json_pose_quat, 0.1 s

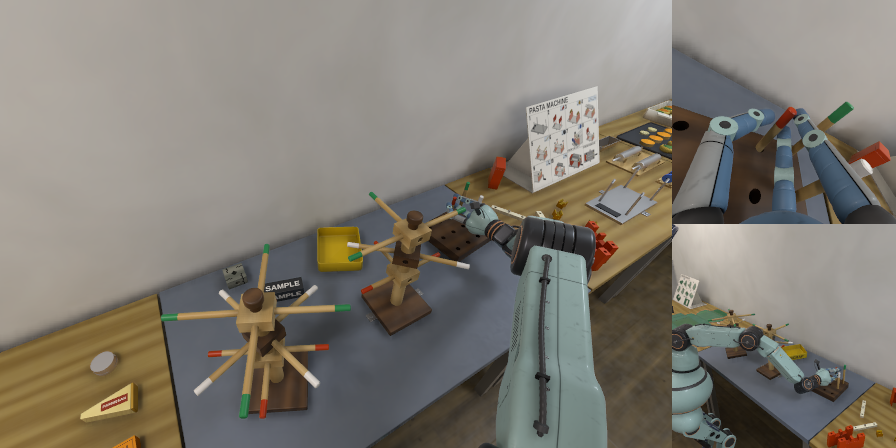R 564 -555 91, 99 -6 -12, -5 -100 7, 22, tips 0 -21 147, 14 13 156, -15 9 156. Base. Head -29 42. Camera 46 170 730, 65 -35 -67, -48 -88 0
{"arm": {"position": [0.564, -0.555, 0.091], "rotation": [0.044, 0.749, 0.007, 0.661], "gripper": 0.022, "thumb": [0.000, -0.021, 0.147], "index": [0.014, 0.013, 0.156], "middle": [-0.015, 0.009, 0.156]}, "base": [0.000, 0.000, 0.000], "head": [-0.499, 0.738]}

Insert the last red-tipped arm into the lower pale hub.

{"arm": {"gripper": 0.016, "thumb": [0.000, -0.012, 0.146], "middle": [-0.015, 0.008, 0.156]}, "head": [-0.496, 0.738]}
